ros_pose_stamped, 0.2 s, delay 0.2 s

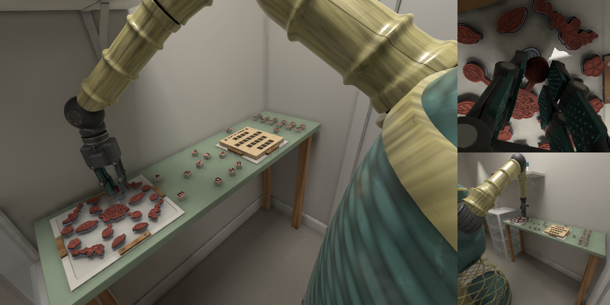R 780 77 68, -5 2 -100, -51 -86 0, 24. Base. Camera 158 164 453, 64 -58 -51, -70 -71 -8
pose: {position: {x: 0.7797, y: 0.0774, z: 0.0676}, orientation: {x: -0.965, y: 0.263, z: 0.025, w: 0.005}}
gripper: {position: 0.0243}
base: {forward: 0.0000, left: 0.0000, turn_left: 0.000}

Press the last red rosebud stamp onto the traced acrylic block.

pose: {position: {x: 0.7801, y: 0.0845, z: 0.0668}, orientation: {x: -0.967, y: 0.252, z: 0.022, w: 0.006}}
gripper: {position: 0.0004}
